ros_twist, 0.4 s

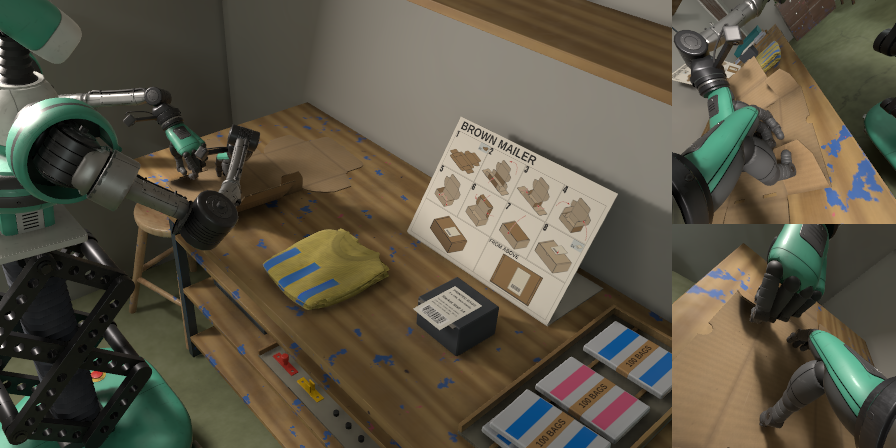R 493 6 11, 2 2 -100, 20 98 2, 96, tips 16 -19 119, 21 114 120, 4 113 121, -13 114 117, -28 111 97. L 415 76 31, 1 -14 -99, -8 99 -14, 9, tips 17 -30 107, 18 -64 108, 6 -43 74, -10 -40 66, -21 -39 60. Base. Camera -304 -1476 1060, 50 65 -58, 79 -61 0

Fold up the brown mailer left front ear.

right_twist: {linear: {x: 0.000, y: 0.000, z: 0.000}, angular: {x: 0.00, y: 0.00, z: 0.00}}
right_gripper: {position: 0.096}
right_thumb: {thumb_x: 0.000, thumb_y: -0.004, thumb_z: 0.000}
right_index: {index_x: 0.000, index_y: 0.000, index_z: 0.000}
right_middle: {middle_x: 0.000, middle_y: 0.005, middle_z: 0.001}
right_ring: {ring_x: 0.000, ring_y: 0.000, ring_z: 0.000}
right_little: {little_x: 0.000, little_y: 0.000, little_z: 0.000}
left_twist: {linear: {x: 0.005, y: 0.103, z: 0.030}, angular: {x: 0.25, y: 0.01, z: -0.18}}
left_gripper: {position: 0.003}
left_thumb: {thumb_x: 0.000, thumb_y: -0.005, thumb_z: 0.000}
left_index: {index_x: 0.004, index_y: 0.016, index_z: 0.001}
left_middle: {middle_x: 0.000, middle_y: 0.000, middle_z: 0.000}
left_ring: {ring_x: 0.000, ring_y: 0.000, ring_z: 0.000}
left_little: {little_x: 0.000, little_y: 0.000, little_z: 0.000}
cmd_vel: {linear: {x: 0.000, y: 0.000}, angular: {z: 0.000}}
